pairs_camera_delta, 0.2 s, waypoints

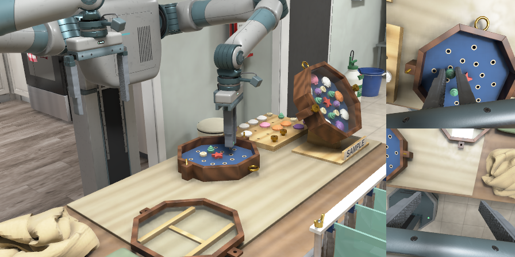R -225 -64 1085, 5 94 34, -69 28 -66, 128. L 113 39 1321, 5 94 34, -36 33 -87, 21. Base. Camera 566, -5 -94 -34

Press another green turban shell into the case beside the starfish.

R: position x=+0 y=+0 z=+0 rotation rx=+0.0 ry=+0.0 rz=+0.0 | L: position x=+1 y=+0 z=+1 grip=-9 | base forward=+0 left=+0 turn_left=+0.0
